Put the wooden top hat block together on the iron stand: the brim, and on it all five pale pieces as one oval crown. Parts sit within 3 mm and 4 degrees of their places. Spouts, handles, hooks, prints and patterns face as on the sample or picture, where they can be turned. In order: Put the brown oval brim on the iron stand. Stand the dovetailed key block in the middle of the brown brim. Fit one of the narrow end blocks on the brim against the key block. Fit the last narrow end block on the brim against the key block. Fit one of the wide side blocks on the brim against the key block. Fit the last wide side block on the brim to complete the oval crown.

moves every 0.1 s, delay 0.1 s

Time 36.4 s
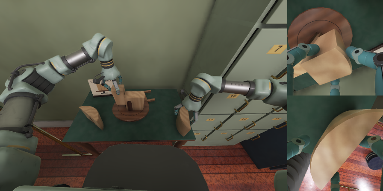C545 R565625332500600500598500480088t500446647i544525647m456526647e622551294 L459596357502600500400502497054t500529646i532480647m467480646e403554316

Rt500504500i501500500m504497500 L500527498t501495498
Rt500505500i501500500m504497500 L499520498
Rt500505500m504497500 L499514498
Rt500505500m500499500 L499509499
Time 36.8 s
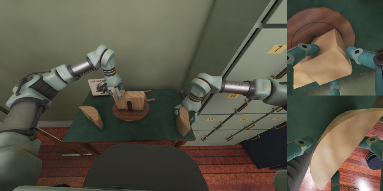C545 R564625332500600500598500480082t500450647i543525647m459524647e622551294 L459606357502600500400502497054t500529646i532480647m466480646e403561316

Rt500505500m499500500 L500505499
Rt500505500
R500499499t500505500
Rt500502500i496497500m504497500
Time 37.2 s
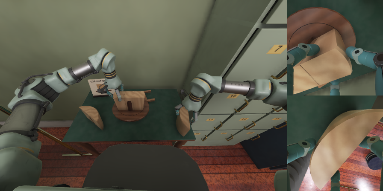C545 R564625332500600500598500480078t500457647i543526647m459524647e622551294 L459609357502600500400502497054t500529646i532481647m466480646e402563315

Rt500506499i489492499m511492498 Lt501495499
Rt500511498i483488497m518488496
R499498499t500514497i484489497 L500500499t500497499i484506495m515505496
R499494499t500519496i486489496m514489496 L500499499t500499500i494502499m506501499
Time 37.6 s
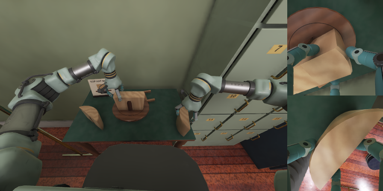C545 R565625332500600500598500480066t500457647i535523646m468522646e622551294 L459609357502600500400502497054t500529646i532480646m466480646e402563316

R498489499500499500500t500520495i491489497m509488497 L499497499t500501500i501500500m500499500
R495482500501494500500t500518496i494488497m507487497 L499492499t500502500i502499500m499499500
R491474500501489500500i495488498m506486497 L498486498t500503500i503498500m498498500
R486466501501483500500 L492477495t500504500i503498500m497498500
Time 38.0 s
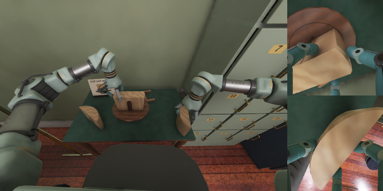C545 R564622332500600500599500483063t500457647i531522646m470522646e622550294 L459608357502600500400502497058t500531646i534480647m464480647e402562315

R481459501500479500500i496487498m505485497 L483472490500501500500t500516500i510494500m489493500
R476454502500477500500 L468476483500503500500t500523501i516491500m482489500
R472452503500477500500 L454485476500504501500t500528500i521488500m477487499
R470451503500476500500i498487498m504485497 L445498472500504501500t500521500i515492500m485492500
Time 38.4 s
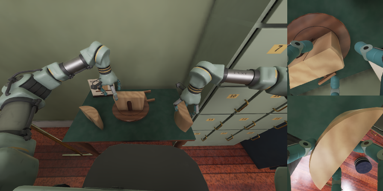C545 R558610333500600500600500506063t500457647i531522646m470521646e619543296 L453600354502600500400502498091t500550647i546473647m451471647e398558314

R468451503500476500500 L442508470500504501500i508496499m495497499
R468452503500476500500 L443518471500504501500m501501500
R468453503500476500500i499487498m503485497 L446523472500504501500m502501500
R467454504500476500500 L450526473500504501500
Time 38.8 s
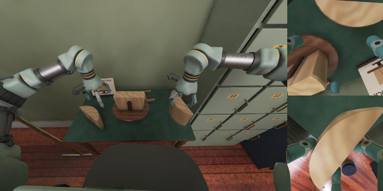C545 R548595335500600500595500532063t500456647i531521646m470521646e612533301 L435604345501600500400501503116t500566647i557467646m442467646e384558302

R466455504500476500500 L455525476500504501500
R463457504500476500500 L463522480500503501500
R460460504500476500500 L471517484
R457465505500476500500 L482510489500501501500
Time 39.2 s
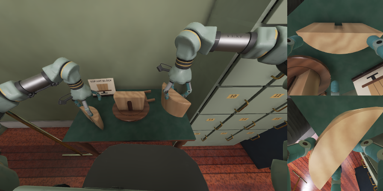C545 R537582336500600500583500556063t500456647i531521646m469520646e602523304 L421612338500600500400500507116t500566647i557467646m442467647e373561289

R455470506500476500500
R452475506500476501500
R450479506500476501500
R449484506500476501500 L501499499
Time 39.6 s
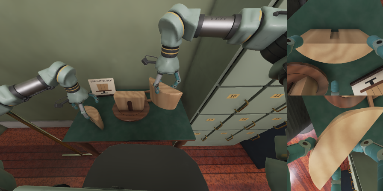C545 R522573339500600500565500576063t500456647i531521646m470520646e588516308 L418614337500600500400500508116t500566647i557467646m442467647e371562285

R448488506500476500500
R447493506500476500500i500487498
R446495506501476500500
R447498506501476501500
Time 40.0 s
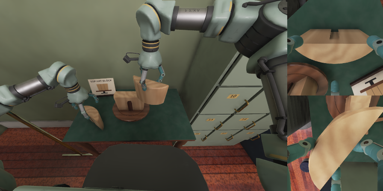C545 R505570341501600499542500591063t500456647i532520646m470520646e572513312 L418614337500600500400500508116t500566647i557467646m442467647e371562285

R447499506500476501500
R451500506500476501500i489492496m511491496
R455502505500477501500
R464504504501479501500
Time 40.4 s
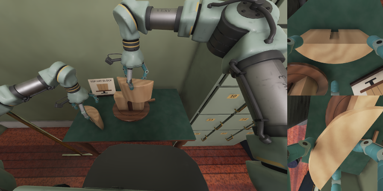C545 R488570344500600499517501599062t500456647i531521646m471521645e554513314 L418614337500600500400500508116t500566647i557467646m442467647e371562285

R473506502501483501500t500518496i492489497m509489497
R485504501501489500500
R494501499500494500500
R499499499i494488498m507487497
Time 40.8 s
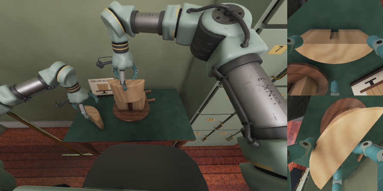C545 R480573345500600500499500600060t500457647i529522645m473522645e544515314 L418614337500600500400500508116t500566647i557467646m442467647e371562285

hold
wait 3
R502497498
R503497498i495488497m506486497 L502498499
hold
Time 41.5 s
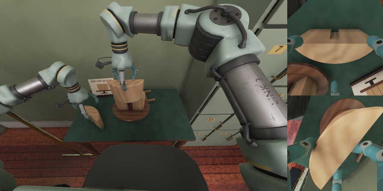C545 R479573345500600499498501600060t500457647i529521646m473521645e543515314 L418614337500600500400500508116t500566647i557467646m442467647e371562285

hold
R502497498i492491497m509490496
hold
hold
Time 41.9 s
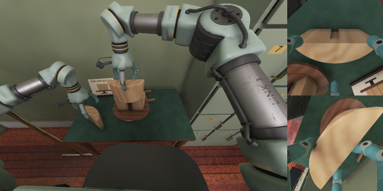C545 R479573345500600499498501600060t500457647i529522646m473521645e543515314 L418614337500600500400500508116t500566647i557467646m442467647e371562285

R502507499500501501500 L501506499500501500500t500495500i495503500m504502500
R503516500 L501514499
R503523501 L501520499i495503500m504502500
R503523502500501500500i493490497m507488497 L501521499t500498500i495503500m504503500
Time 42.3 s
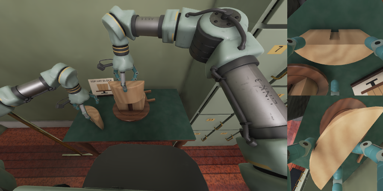C545 R480576345499600499498501600060t500457647i528522645m474522645e544517315 L418617337500600500400500508108t500562647i553469646m445468647e371563285

R502520501 L501518499i495503500m504503500
R502517500 L501514498t500498500i495503500m504503500
R501515498 L501510498t500497500i495503500m505502500
R501516498 L502507498t500496500i495503500m505502500
